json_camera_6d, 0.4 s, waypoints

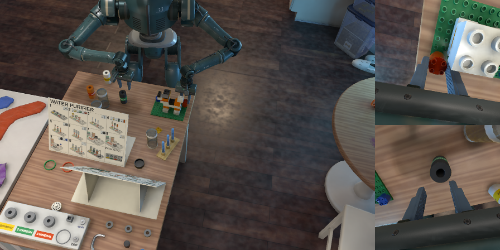R -352 -216 1936, -3 59 81, -96 -23 13, 42. L -14 -138 1977, -6 68 73, -97 -20 10, 30. Base. Camera 1567, 4 -58 -81
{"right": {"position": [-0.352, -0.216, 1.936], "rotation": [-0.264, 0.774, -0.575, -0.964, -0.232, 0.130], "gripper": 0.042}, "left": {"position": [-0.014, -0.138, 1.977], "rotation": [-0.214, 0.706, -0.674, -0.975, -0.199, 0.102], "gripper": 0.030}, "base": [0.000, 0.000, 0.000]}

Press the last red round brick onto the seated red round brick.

{"right": {"position": [-0.351, -0.215, 1.936], "rotation": [-0.264, 0.775, -0.574, -0.964, -0.233, 0.129], "gripper": 0.042}, "left": {"position": [-0.014, -0.138, 1.979], "rotation": [-0.214, 0.711, -0.670, -0.975, -0.202, 0.097], "gripper": 0.041}, "base": [0.000, 0.000, 0.000]}
